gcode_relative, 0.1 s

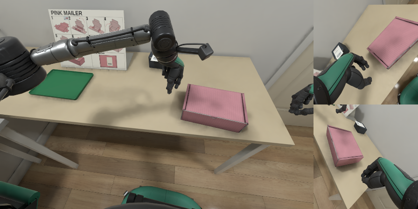R 464 -360 925, 6 5 -100, 80 59 8, 0, tips 14 41 124, 21 51 126, 4 51 125, -13 51 122, -28 53 109. L 482 44 938, -23 6 -97, -93 27 24, 29, tips 15 -25 124, 24 -69 125, 6 -69 125, -10 -40 66, -22 -39 60. Base. Head 12 45. Camera 134 20 1285, 59 14 -79, 20 -98 -2

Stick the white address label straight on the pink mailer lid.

T1 G91 G1 X0.1 Y0.3 Z0.1
T2 G91 G1 X0.0 Y0.0 Z0.0 A0.0 B0.0 C0.0 S29.5
M100 (base) 1.2 7.1 -0.3
